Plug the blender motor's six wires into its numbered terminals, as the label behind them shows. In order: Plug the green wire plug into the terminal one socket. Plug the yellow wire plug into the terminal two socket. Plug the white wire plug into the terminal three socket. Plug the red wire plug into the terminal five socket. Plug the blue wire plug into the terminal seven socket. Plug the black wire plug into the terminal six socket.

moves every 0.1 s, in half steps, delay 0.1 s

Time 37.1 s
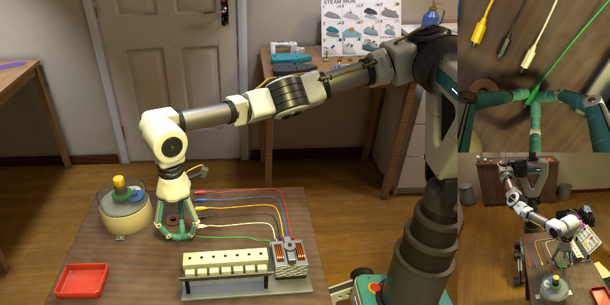C534 R463677418501600500501500400008t500486698i505506697m494506697e535608472

R503486497t500488502i517507503m484507503
R503480497t500496500i506503501m494503501
R503476497t500500499i500500501m499500500
R503470497t500502500i498499500m502499500
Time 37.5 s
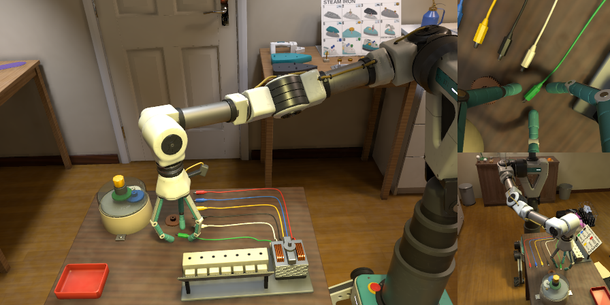C534 R463675418501600500501500400039t500474699i523513700m477513700e534607472

R503468497
R502468499
R502474499
R503482500
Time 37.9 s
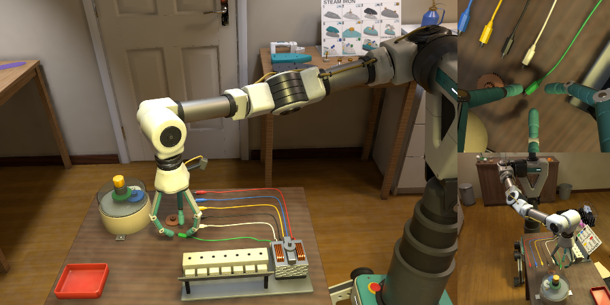C534 R463670418501600500501500400036t500475700i521512700m479512700e534606472

hold
hold
hold
R512494495503496503500t500503500i497499500m503499500
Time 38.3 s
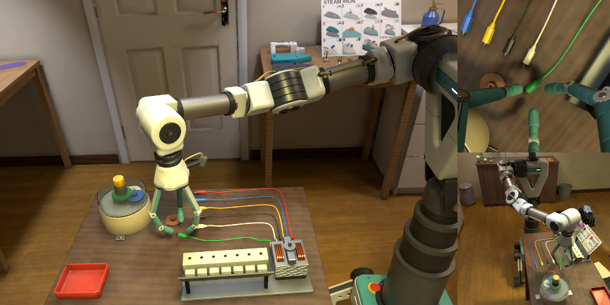C534 R463669418501600500501500400036t500475700i521512700m479512700e534605472

R520492493507488505500t500507498i492496498m508496498
R529492491515474511500t500502500i498499500m502499500
R531492490522460516500
R532494488528450521500t500498501e499504514
